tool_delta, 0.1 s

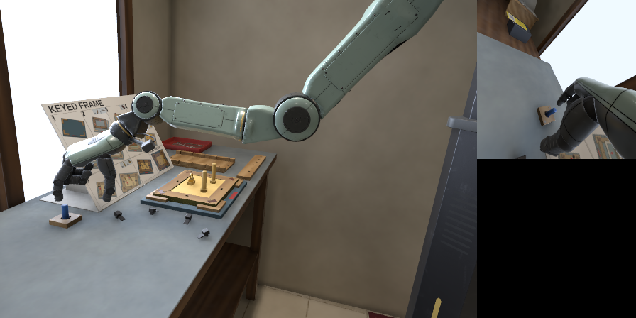R -350 318 700, -20 98 8, -88 -15 -44, 56, tips 19 4 149, 20 107 150, 8 53 90, -14 49 79. Base. Camera 374, 2 28 96, 100 -7 0

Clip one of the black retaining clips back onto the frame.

R502480503497494484487t500509496i500490491m500500501r500499500 B500500500
